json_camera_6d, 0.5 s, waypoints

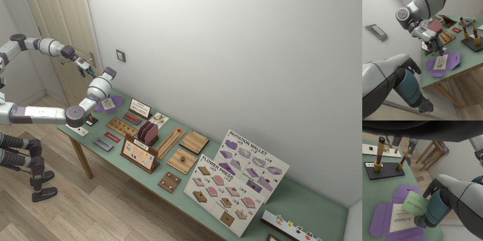R -644 -210 2024, 4 56 83, -100 1 4, 43, tips 21 14 153, 21 101 155, 8 54 88. L -781 -375 2101, 15 64 75, -92 -19 35, 69, tips 21 3 153, 21 -118 154, 9 -54 92. Base. Camera 1466, 4 -68 -73
{"right": {"position": [-0.644, -0.210, 2.024], "rotation": [-0.008, 0.828, -0.561, -0.999, 0.015, 0.036], "gripper": 0.043, "thumb": [0.021, 0.014, 0.153], "index": [0.021, 0.101, 0.155], "middle": [0.008, 0.054, 0.088]}, "left": {"position": [-0.781, -0.375, 2.101], "rotation": [-0.364, 0.741, -0.564, -0.919, -0.188, 0.346], "gripper": 0.069, "thumb": [0.021, 0.003, 0.153], "index": [0.021, -0.118, 0.154], "middle": [0.009, -0.054, 0.092]}, "base": [0.000, 0.000, 0.000]}

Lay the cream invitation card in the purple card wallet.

{"right": {"position": [-0.633, -0.192, 2.059], "rotation": [0.310, 0.798, -0.517, -0.948, 0.219, -0.230], "gripper": 0.040, "thumb": [0.022, 0.017, 0.153], "index": [0.021, 0.099, 0.155], "middle": [0.008, 0.054, 0.088]}, "left": {"position": [-0.781, -0.375, 2.101], "rotation": [-0.364, 0.741, -0.564, -0.919, -0.188, 0.347], "gripper": 0.068, "thumb": [0.021, 0.002, 0.153], "index": [0.021, -0.118, 0.154], "middle": [0.009, -0.054, 0.092]}, "base": [0.000, 0.000, 0.000]}
